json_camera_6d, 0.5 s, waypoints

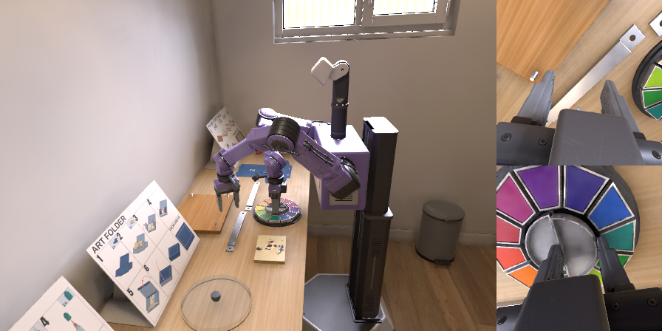R 121 179 1473, 6 91 41, -18 41 -89, 44. L -81 167 1415, 6 91 41, 94 -19 28, 60. Base. Camera 816, -6 -91 -41
{"right": {"position": [0.121, 0.179, 1.473], "rotation": [0.982, 0.021, -0.187, -0.180, 0.411, -0.894], "gripper": 0.044}, "left": {"position": [-0.081, 0.167, 1.415], "rotation": [-0.331, -0.374, 0.866, 0.942, -0.186, 0.280], "gripper": 0.060}, "base": [0.000, 0.000, 0.000]}

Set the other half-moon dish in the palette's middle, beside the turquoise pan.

{"right": {"position": [0.121, 0.188, 1.477], "rotation": [0.982, 0.023, -0.188, -0.180, 0.411, -0.894], "gripper": 0.035}, "left": {"position": [-0.081, 0.167, 1.415], "rotation": [-0.331, -0.374, 0.866, 0.942, -0.186, 0.280], "gripper": 0.060}, "base": [0.000, 0.000, 0.001]}
